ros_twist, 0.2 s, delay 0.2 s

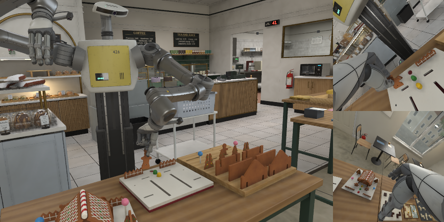R 603 -202 1322, 0 0 -100, 100 0 0, 104, tips 9 -10 133, 25 112 135, 7 113 135, -11 113 131. L 515 119 935, 0 -18 -98, 93 35 -7, 0, tips 17 -40 135, 18 -57 136, 7 -47 70, -11 -45 62. Base. Camera 1492 -14 1298, -96 22 -19, 23 97 -4

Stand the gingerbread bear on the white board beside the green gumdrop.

right_twist: {linear: {x: -0.001, y: 0.002, z: 0.001}, angular: {x: 0.00, y: 0.00, z: 0.00}}
right_gripper: {position: 0.104}
right_thumb: {thumb_x: 0.000, thumb_y: 0.000, thumb_z: 0.000}
right_index: {index_x: 0.000, index_y: 0.000, index_z: 0.000}
right_middle: {middle_x: 0.000, middle_y: 0.000, middle_z: 0.000}
right_ring: {ring_x: 0.000, ring_y: 0.000, ring_z: 0.000}
left_twist: {linear: {x: 0.001, y: 0.004, z: -0.026}, angular: {x: 0.00, y: 0.00, z: 0.00}}
left_gripper: {position: 0.000}
left_thumb: {thumb_x: 0.000, thumb_y: 0.000, thumb_z: 0.000}
left_index: {index_x: 0.000, index_y: 0.000, index_z: 0.000}
left_middle: {middle_x: 0.000, middle_y: 0.000, middle_z: 0.000}
left_ring: {ring_x: 0.000, ring_y: 0.000, ring_z: 0.000}
cmd_vel: {linear: {x: 0.000, y: 0.000}, angular: {z: 0.00}}
